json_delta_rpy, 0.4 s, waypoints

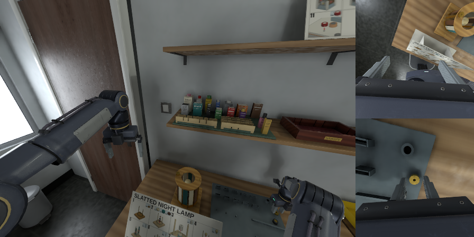R 452 -622 799, 0 0 -100, -7 -100 0, 37. L 457 184 1260, 0 0 -100, 0 -100 0, 110. Base. Camera 65 -6 1592, 91 -5 -41, -5 -100 0

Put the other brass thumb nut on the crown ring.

{"right": {"position": {"x": -1.2, "y": 0.1, "z": -15.0}, "grip": 0.13}, "left": {"rotation": {"roll": -0.1, "pitch": -0.1, "yaw": 0.0}}}
